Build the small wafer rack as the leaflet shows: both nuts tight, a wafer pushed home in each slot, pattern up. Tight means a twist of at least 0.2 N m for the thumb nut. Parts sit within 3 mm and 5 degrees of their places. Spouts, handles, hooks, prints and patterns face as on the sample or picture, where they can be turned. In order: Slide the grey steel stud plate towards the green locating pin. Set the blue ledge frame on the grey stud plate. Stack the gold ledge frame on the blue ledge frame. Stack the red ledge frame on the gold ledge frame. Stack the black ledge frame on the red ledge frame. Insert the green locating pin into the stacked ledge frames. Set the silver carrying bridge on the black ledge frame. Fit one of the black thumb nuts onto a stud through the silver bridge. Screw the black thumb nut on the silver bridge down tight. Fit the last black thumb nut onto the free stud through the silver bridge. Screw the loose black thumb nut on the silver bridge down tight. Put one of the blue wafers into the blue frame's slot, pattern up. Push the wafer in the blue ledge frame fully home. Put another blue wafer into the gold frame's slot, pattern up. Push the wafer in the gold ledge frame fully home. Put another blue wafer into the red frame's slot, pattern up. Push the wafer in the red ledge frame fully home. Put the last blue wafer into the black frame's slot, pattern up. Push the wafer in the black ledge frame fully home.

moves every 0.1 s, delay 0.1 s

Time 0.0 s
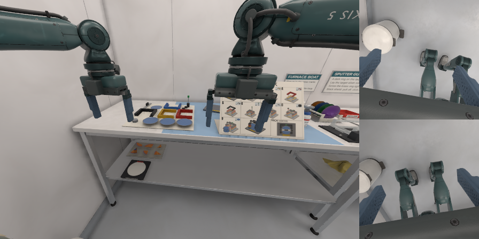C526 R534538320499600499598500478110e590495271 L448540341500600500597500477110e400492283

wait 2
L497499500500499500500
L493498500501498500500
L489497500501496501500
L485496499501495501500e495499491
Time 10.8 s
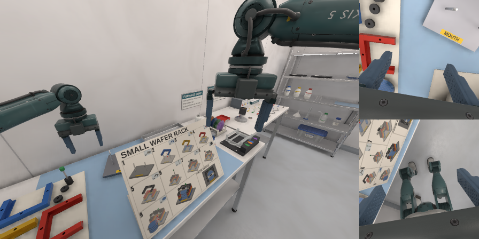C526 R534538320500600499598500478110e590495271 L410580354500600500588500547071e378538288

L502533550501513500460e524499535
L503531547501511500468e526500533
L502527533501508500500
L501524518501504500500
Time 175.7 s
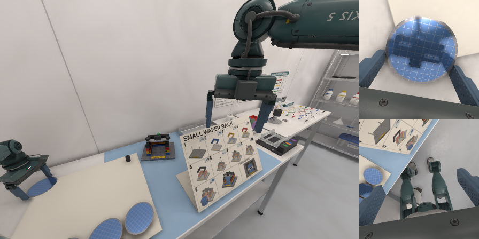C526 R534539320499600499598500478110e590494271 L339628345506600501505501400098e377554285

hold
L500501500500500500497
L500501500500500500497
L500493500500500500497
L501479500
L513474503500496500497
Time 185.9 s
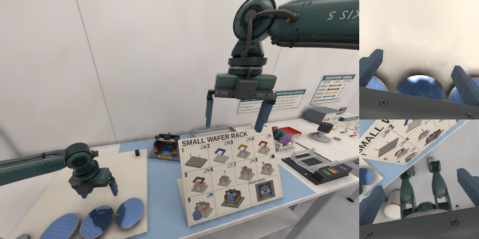C526 R534538320499600499598500478110e589494271 L422618328499600507600500507105e371547272

hold
hold
hold
L496499494500490500500
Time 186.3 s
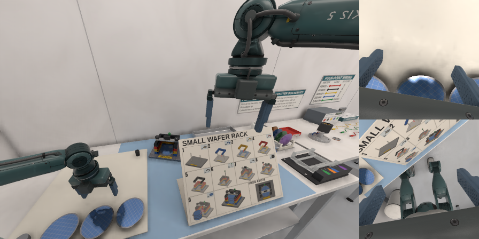C526 R534538320499600499598500478110e590494271 L422618328500600507600500507105e371547272

L492497486499479500500
L487495477499467499500
L483494471499457499500
L481494468499452500500
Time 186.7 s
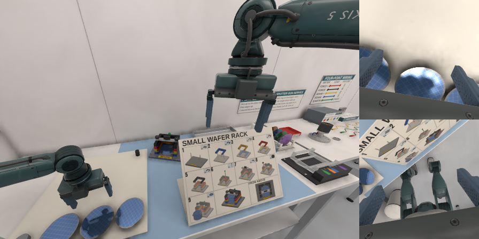C526 R534538320499600499598500478110e590494271 L417616319498600505586499551105e369544263

L481494467500451501500
L481494468500452501500e496490462
L482495470500454501500
L487503478500465500500
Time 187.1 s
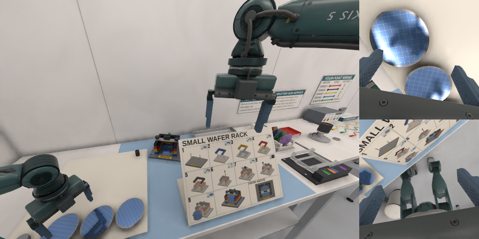C526 R534539320499600499598500478110e590494271 L409614306494600502531500595105e367539248

L492510486500479501500
L496508494500491501500
L499503498500497500500
hold
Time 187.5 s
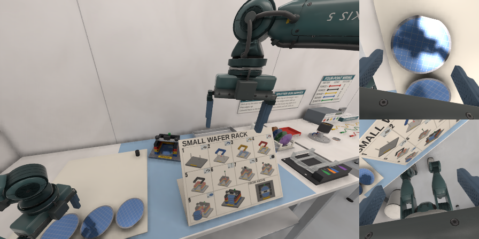C526 R534539320499600499598500478110e590494271 L406617302493600501511499599105e367538245

hold
L499509501500501500500
L499517501
L500518500500501500500
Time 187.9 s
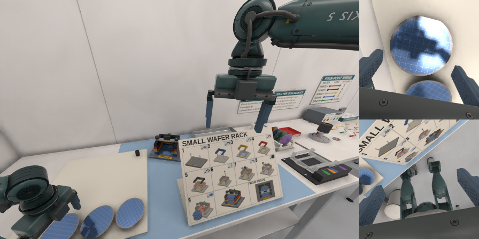C526 R534539320499600499598500478110e590494271 L406621302493600501512500599105e367538246

L500514500
L500508500
hold
hold
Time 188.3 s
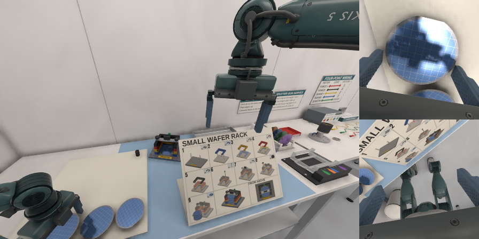C526 R534539320499600499598500478110e590494271 L406625302493600501513499599105e367538248

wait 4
L500499501
hold
hold
hold
L500501500500500500497
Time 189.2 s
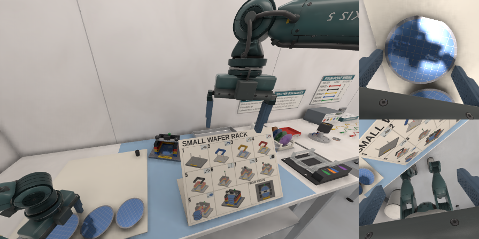C526 R534539320499600499598500478110e590494271 L406624302493600501512499599105e367538248

hold
L500500500500500500497
hold
L500500500500500500497
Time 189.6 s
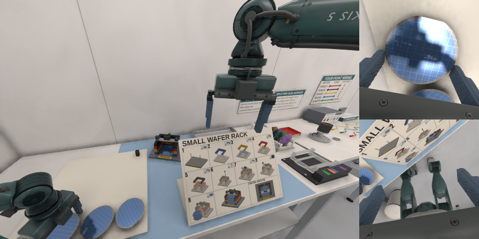C526 R534539320499600499598500478110e590494271 L406624302493600501513499599099e367539248

hold
L500500500500500500497
L500500500500500500497
L502495502500501500497
L505487506500504500500
L515485516500511500497
